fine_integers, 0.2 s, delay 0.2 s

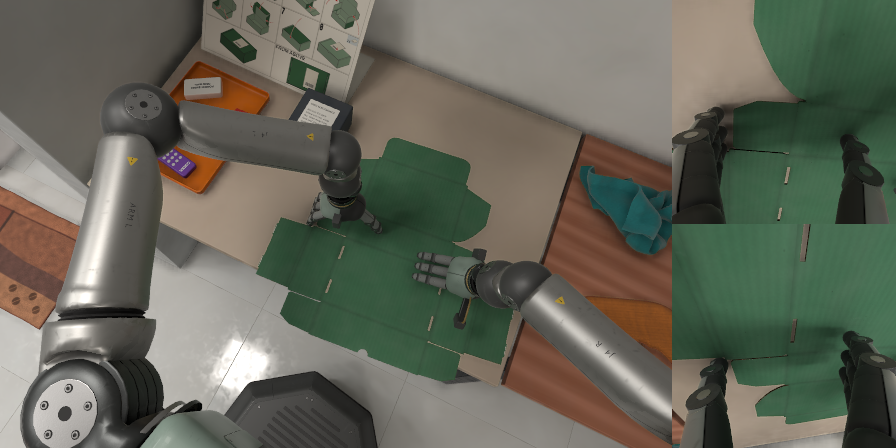R 578 -38 25, 22 22 -95, -39 91 12, 126, tips 0 -76 145, 23 74 147, 0 74 147, -23 74 147. L 546 220 20, 8 -4 -100, 33 -94 7, 126, tips 0 76 145, 23 -74 147, 0 -73 146, -23 -76 146. Base. Camera 227 40 942, 30 19 -93, 58 -81 2
57792,-3849,2496,-5411,28125,2600,12610,0,-7559,14520,2303,7365,14673,0,7365,14673,-2303,7366,14673,54611,21964,2048,30401,5232,1034,12610,0,7581,14484,2303,-7444,14658,0,-7335,14649,-2303,-7569,14614,0,0,0

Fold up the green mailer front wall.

58050,-4328,2119,-5268,28132,2833,12610,0,-7391,14528,2303,7360,14675,0,7360,14675,-2303,7360,14675,54908,21547,1531,30175,5268,1109,12610,0,7574,14486,2303,-7393,14609,0,-7287,14664,-2303,-6457,15022,-127,10,24
